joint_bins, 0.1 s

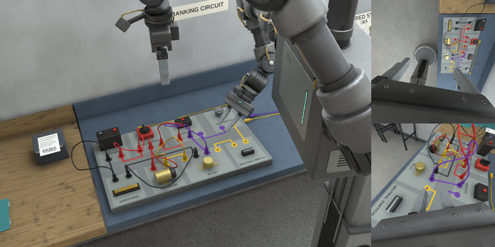R joints 23 82 -124 122 53 -2 18, 233 -391 118, 67 41 -61, 67 -68 29, 31. L joints 153 -16 -129 81 -31 67 -157, 449 -79 590, 0 0 -100, 0 -100 0, 110. Torso joints 933. Base. Camera 470 828 1135, -6 -78 -63, -99 12 -5

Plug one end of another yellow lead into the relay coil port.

118 124 126 122 147 138 106 71 128 128 128 128 128 128 128 255 128 128 128 128
